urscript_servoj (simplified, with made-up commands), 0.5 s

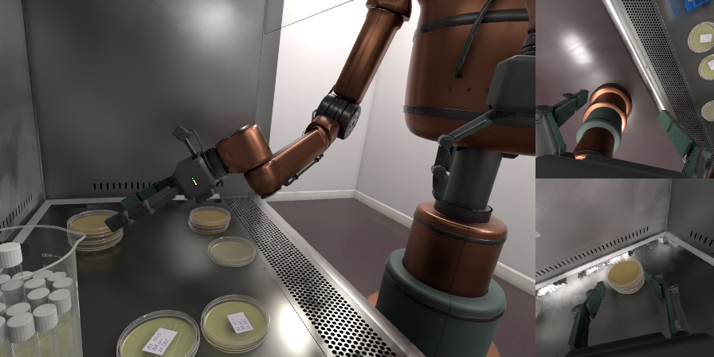R joints -2 16 7 75 -43 -45 79, 486 -650 844, 46 -71 -53, -84 -55 0, 85. L joints 73 22 -83 87 -105 78 -100, 428 -60 973, 0 0 -100, 0 -100 0, 138. Torso joints 585. Camera 876 -214 1084, -90 -35 -27, -39 92 10
right: servoj([-0.0378, 0.2739, 0.1160, 1.3089, -0.7505, -0.7793, 1.3771])
right: rq_move(98)
left: servoj([1.2745, 0.3871, -1.4444, 1.5145, -1.8248, 1.3536, -1.7468])
left: rq_move(0)
set_torso([0.585])

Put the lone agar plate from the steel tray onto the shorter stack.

right: servoj([-0.0681, 0.2674, 0.1169, 1.4410, -0.6881, -0.8546, 1.2822])
